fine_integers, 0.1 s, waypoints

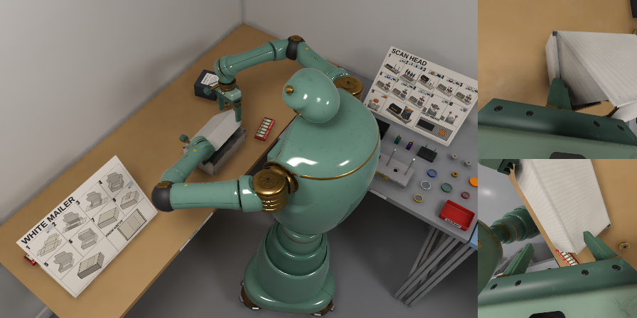R 442 -97 1073, -16 13 -98, 95 -24 -19, 98. L 460 85 951, 35 -31 -88, -30 -93 21, 0. Base. Camera -246 805 2301, 34 -48 -81, -81 -58 0
44206,-9696,107289,-23265,-17972,689,9768,46031,8466,95111,27844,-3720,5795,0,0,0,0

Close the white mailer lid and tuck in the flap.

44430,-7772,106651,-22171,-19842,1329,10568,46176,8554,94658,27981,-3636,5481,0,1,6,0
